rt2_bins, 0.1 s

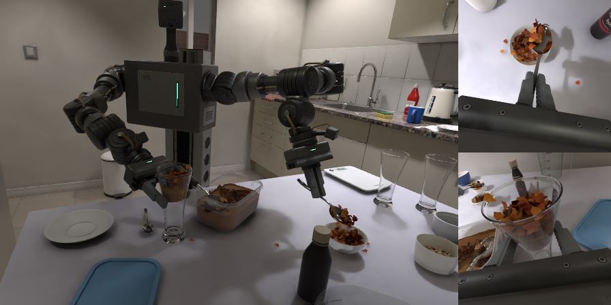R 604 339 112, 28 88 -38, 95 -30 0, 60. L 437 651 119, 25 40 -88, 69 -71 -13, 7. Camera 1111 634 404, -91 -30 -29, -33 94 6

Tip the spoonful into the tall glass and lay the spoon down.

0 128 128 128 128 128 128 138 136 121 143 127 127 124 255
